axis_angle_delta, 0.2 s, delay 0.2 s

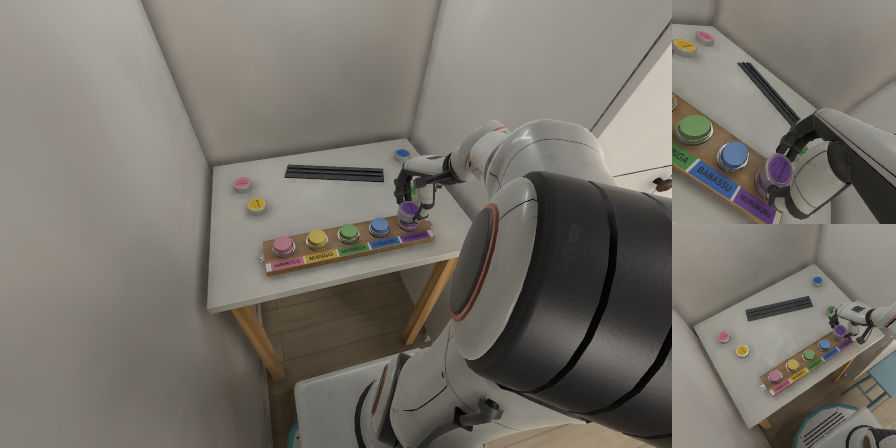R 488 -194 86, 1 1 -100, 100 4 1, 53, tips 21 30 176, 34 104 178, 9 104 178, -14 60 80, -31 59 72. Camera 16 136 622, 65 -17 -74, -25 -97 0

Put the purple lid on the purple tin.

position: -0.4 -0.5 -0.2; rotation: -0.40 0.92 0.02 1.0; gripper: 3.8; thumb: 0.1 1.5 -0.3; index: -0.1 -0.8 -0.1; middle: 0.0 -0.7 -0.1; ring: 0.0 0.0 0.0; little: 0.1 0.0 0.0
